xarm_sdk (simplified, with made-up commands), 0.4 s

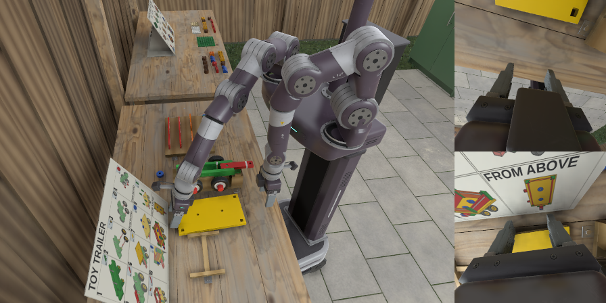R 577 42 785, 32 -2 -95, -21 -98 -5, 62. L 242 114 821, 1 -1 -100, -21 -98 1, 62. Base. Camera 673 668 1693, -31 -65 -69, -91 41 3
right.set_servo_cartesian([577.3, 41.6, 784.9, -177.1, -18.3, -13.0])
right.set_gripper_position(561)
left.set_servo_cartesian([241.6, 113.8, 821.4, 179.7, -0.5, -12.2])
left.set_gripper_position(559)
base.move(0.0, 0.0, 0.0)

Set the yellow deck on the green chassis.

right.set_servo_cartesian([552.7, 46.4, 780.4, -177.3, -13.1, -12.5])
left.set_servo_cartesian([241.7, 113.6, 821.6, 179.7, -0.5, -12.3])
base.move(0.0, -0.1, 0.0)
